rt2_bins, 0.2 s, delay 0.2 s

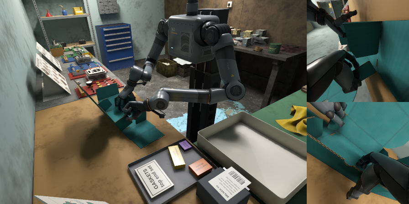R 478 -58 22, -7 -1 -100, 99 9 -7, 83, tips 16 -5 124, 28 94 125, 6 96 124, -16 91 121. L 575 131 72, 87 0 -50, -2 100 -5, 0, tips 16 -37 106, 24 -53 109, 6 -44 63, -14 -43 56. Base. Camera 797 856 597, -42 -76 -50, -86 50 -5

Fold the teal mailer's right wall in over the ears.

0 128 128 127 128 128 128 37 128 128 128 128 128 128 128 128 128 128 128 128 127 128 128 128 128 128 255 128 128 128 128 128 128 128 128 128 128 128 128 128 128 128
